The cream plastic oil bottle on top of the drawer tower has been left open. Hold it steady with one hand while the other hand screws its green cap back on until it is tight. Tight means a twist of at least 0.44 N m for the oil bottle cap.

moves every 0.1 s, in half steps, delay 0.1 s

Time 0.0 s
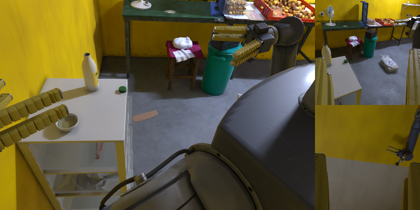C542 R557584415404514475527512404110e632657408 L450564326542510590589479461110e423645270

hold
R488510505506500497500 L493510517499498502500
R467524514516502491460 L484528543498498504500
R448536524525502484460 L475544568498496504500
R436546531531502480460 L468556585497494505500e531534510
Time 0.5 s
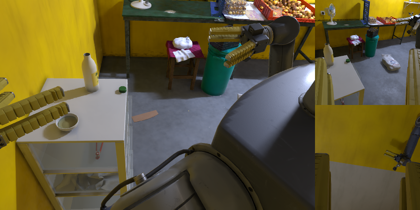C542 R551588418405522477528520406093e634654411 L447569335541512591590480462110e426648270

R428552536536500479462 L468562594496494507500e531532514
R426556537537500477500 L470564598496492507500e528528515
R426556537538498475500 L472566599494492506500e527524517
R426554537537498474500 L475566598494492506500e524522522
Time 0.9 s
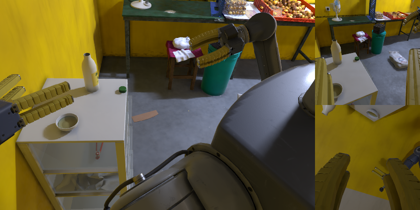C542 R535600425411543484534538414055e635645420 L441583355537516592593484466110e432654273

R425554539537496474500 L477566599496492507500e523522528
R425556539537494474500 L479566598496490507500e524520531
R425556539535492473500 L482566597495490509500e524518536
R424554536533490472500 L484568598495492509500e522516539
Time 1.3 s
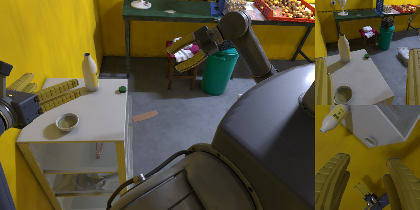C542 R521610433421560492545550426055e630637429 L438595374532520593594487470110e436657278

R424554536534490471500 L485568599494492506500e524516545
R424554536532488470500 L485568599494492506500e525514547
R426554537530488470500 L485568599495492509500e525512550
R426554537530486470500e422440535 L487568600495492509500
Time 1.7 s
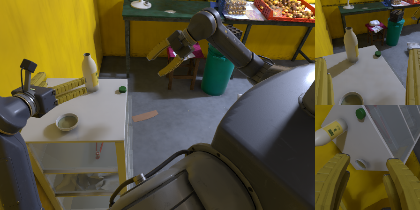C542 R503623442438579502564553445055e612624441 L435611397526526593596492475110e442661290

R426556537529484468500e422428535 L487568600494492506500
R426556535527484467500e419420532 L488568598494492506500
R428560536524482468500e413418526 L490568599494492506500
R431562536524482468500e407424516 L491570597495492509500
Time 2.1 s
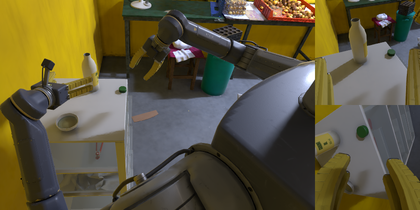C542 R488636449458590512582543463055e595608447 L433626419521530593598495480110e448662302

R435562533522482468500e402432504 L492570596495492509500
R436564529519484469500e399444493 L493572594494492506500
R450556525514488478500e417462490 L498564580495494504500
R461544518e448486488 L501552562498496504500
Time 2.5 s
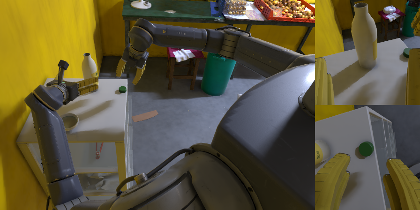C542 R475650456476595519593528478055e575597447 L432641438516534593599499483110e454662314

R475526512 L502532535
R489512503500500500500 L501514514
hold
R500498500
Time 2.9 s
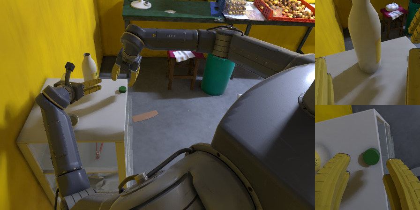C542 R472653457477595520594527479055e572597446 L432645442515534593599500484110e457662317

L499500502500500500474
R499508502494500494500 L501506514503500499500
R496524503486500483491 L504516534507500499500
R494536506481500476500 L506524553510500499500
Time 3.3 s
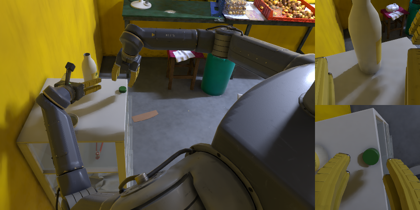C542 R472655458482597515595521478055e569596445 L433647446515532594599500484097e459662319

R494540503481500476500 L507526563513498498500
R496540503482500479500 L508524561510498499500
R496540503484500483500 L508520552
R496534503491500488500 L502512538
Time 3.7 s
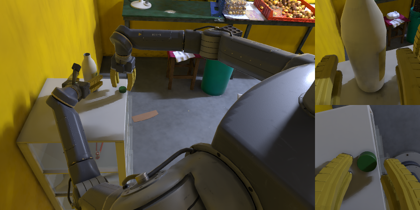C542 R471664459497600502597503476047e556596440 L435652458515526595599500484085e464660328

R498526499 L505508525
R500516500 L501502514
hold
hold
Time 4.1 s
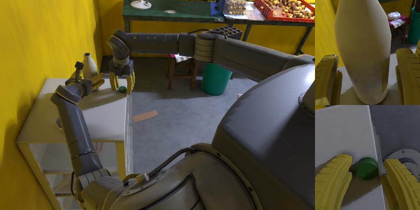C542 R470668459500600500597500476047e554597438 L435653462515526595599500485085e464658331

R500500500500500500460 L501500498500500500460
R500500500500500500460 L500502500500500500460
R500500500500500500460 L500502500500500500460
hold
L500498500500500500460
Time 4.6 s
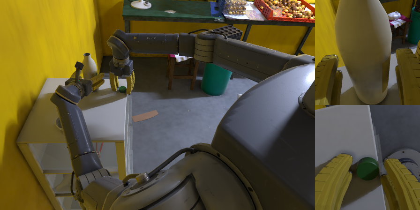C542 R470668459500600500597500476045e554597438 L435653462515526595599500485076e464658331

R500500500500500500460 L500500500500500500460
L500500500500500500460
L500500500500500500490
R500500500 L500500500500500500490
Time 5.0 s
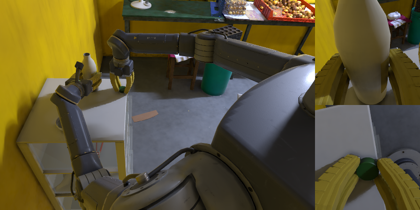C542 R470668459500600500597500476023e554597438 L435653462515526595599500485059e464658331

R500482500 L500500500500500500490
R502452501
R502420501
R503402499e508446515
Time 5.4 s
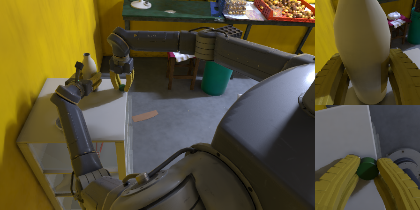C542 R471661459499600500597501476023e555591440 L435653462515526595599500485059e464658331

R501390498 L511494492
R498386499 L528488481e520518488
R494384499 L539488473
R492386498 L542496473
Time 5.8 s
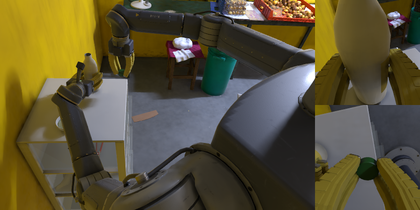C542 R471638459499600500597501476023e556577442 L439651459515526595599500485059e468661328

R473396495 L535504478
R448410488 L524508485
R424436482 L511508492
R408464478
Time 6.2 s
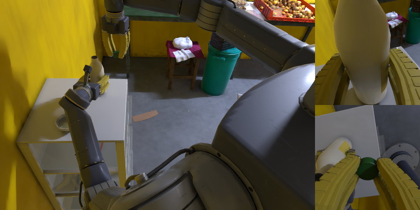C542 R465618458499600500597500476023e549565439 L445652455514526595599500485059e471665325

R414486479
R432496484
R459508492
R481524497
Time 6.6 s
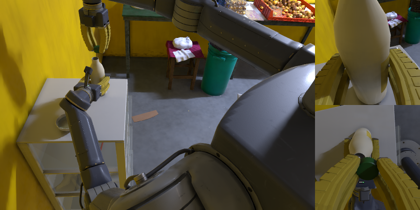C542 R447613453500600499597500476023e525561420 L445653455515526595599500485059e471665324

R495534502
R499532502
R500520500
hold
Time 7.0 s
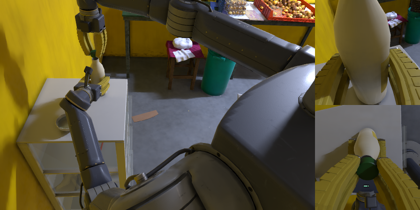C542 R445619453500600500597500476023e525565420 L445653455515526595599500485059e471665324

R500502500
hold
hold
R500506500
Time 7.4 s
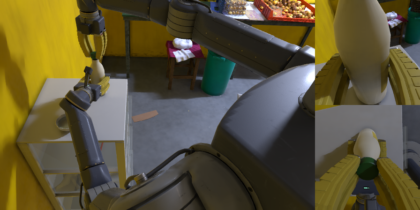C542 R445620453500600500597500476023e525565420 L445653455515526595599500485059e471665324

R497510501497500501500
R497512501
R498510499
R500510500
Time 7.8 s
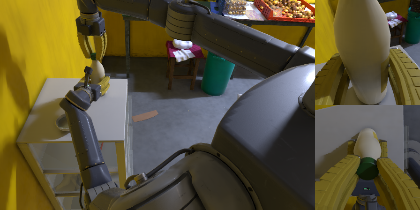C542 R445622453499600499597500476023e524566420 L445653455515526595599500485059e471665324

R502512501
hold
R500502500
hold
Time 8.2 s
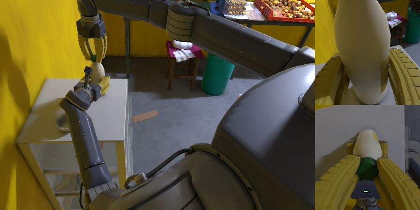C542 R445624453499600499597500476023e525567420 L445653455515526595599500485059e471665324

hold
R500504500
R500508500500504500500
R500508500500524500500
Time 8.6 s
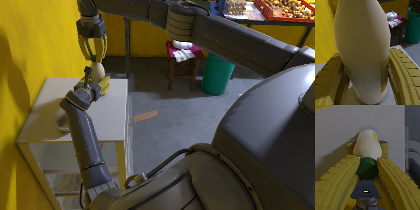C542 R445624453499600499597500476023e525568420 L445653455515526595599500485059e471665324

R500504500500548500500e501512503
R500504500500580500500e503514504
R500504500500604500500e504512505
R500504500500614500500e503512504
